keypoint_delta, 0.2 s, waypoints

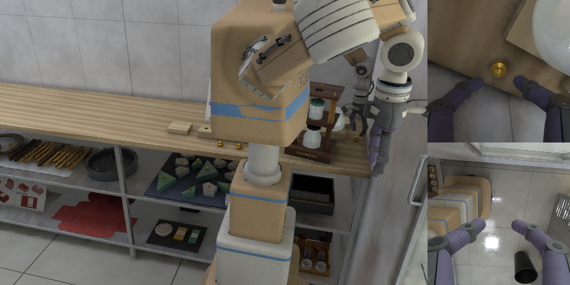R 328 417 649, 0 100 0, -22 0 -98, 33, tips 0 -25 146, 0 24 147. L 643 784 1490, 11 99 3, -27 0 96, 37, tips 0 27 146, 0 -27 147. Base. Camera 838, 0 49 87, 100 0 0

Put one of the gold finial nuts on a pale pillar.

R500500500501500505499500496t500499500i500500500 L501526500502500496500500505t500500500i500500500 B500500500
